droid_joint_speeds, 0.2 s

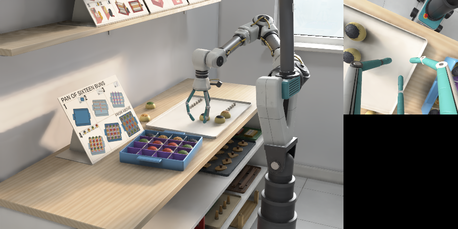R joints 130 43 -119 134 105 -70 -7, 452 -126 70, 0 1 -100, 2 100 1, 56, tips 0 -34 199, 29 17 199, -30 17 200. Torso joints 287. Base. Camera -609 1709 821, 53 -79 -33, -83 -55 0

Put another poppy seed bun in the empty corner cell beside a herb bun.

[0.16, 0.66, -0.23, 0.13, -0.13, -0.23, -0.47, 0.68, 0.000, 0.000, 0.000, 0.000, 0.000, 0.000, 0.000, 0.000, 0.000, -0.002, 0.000, 0.000, 0.00]
